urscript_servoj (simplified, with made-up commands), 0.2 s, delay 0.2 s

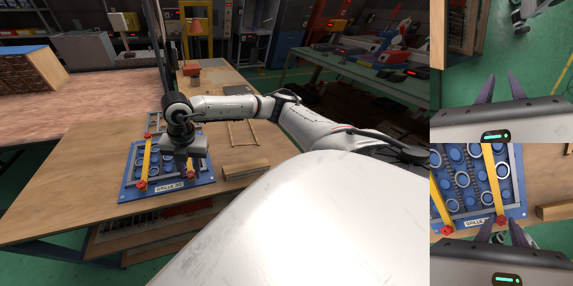R joints 69 46 -70 118 -101 101 117, 392 -185 908, 0 0 -100, -75 -66 0, 42. L joints 105 89 -86 119 100 -106 -65, 330 418 1026, 0 0 -100, -99 11 0, 38. Torso joints 364. Base. Head -43 45. Camera 130 -56 1336, 52 -49 -70, -68 -73 0
right: servoj([1.2042, 0.8058, -1.2142, 2.0645, -1.7549, 1.7638, 2.0482])
right: rq_move(172)
left: servoj([1.8350, 1.5509, -1.5023, 2.0749, 1.7385, -1.8587, -1.1350])
left: rq_move(179)
set_torso([0.364])
set_base([0.000, 0.000, 0.0000])
set_head([-0.7514, 0.7806])

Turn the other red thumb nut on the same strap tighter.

right: servoj([1.2619, 0.8064, -1.1880, 2.0148, -1.6994, 1.8007, 1.8248])
